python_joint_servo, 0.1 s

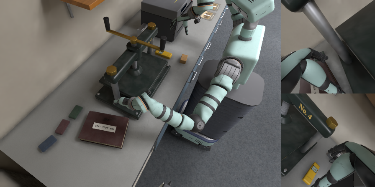R joints 143 35 -86 101 -112 100 -115, 397 80 303, 0 0 -100, 100 0 0, 81, tips 13 -10 103, 18 89 104, 3 90 105. L joints 11 66 34 87 96 -90 27, 470 597 125, 18 -13 -98, -97 -20 -15, 81, tips 13 10 103, 18 -89 104, 3 -90 105. Torso joints 224. Camera 173 946 894, 28 -49 -82, -87 -49 0
right.servo_j([2.502, 0.611, -1.500, 1.762, -1.955, 1.738, -2.000])
right.gripper.move(0.081)
right.move_thumb(0.013, -0.010, 0.103)
right.move_index(0.018, 0.089, 0.104)
right.move_middle(0.003, 0.090, 0.105)
left.servo_j([0.197, 1.152, 0.586, 1.516, 1.684, -1.569, 0.469])
left.gripper.move(0.081)
left.move_thumb(0.013, 0.010, 0.103)
left.move_index(0.018, -0.089, 0.104)
left.move_middle(0.003, -0.090, 0.105)
torso.move(0.224)

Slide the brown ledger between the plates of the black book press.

right.servo_j([2.503, 0.612, -1.499, 1.762, -1.953, 1.739, -2.001])
left.servo_j([0.374, 1.115, 0.478, 1.343, 1.582, -1.513, 0.373])
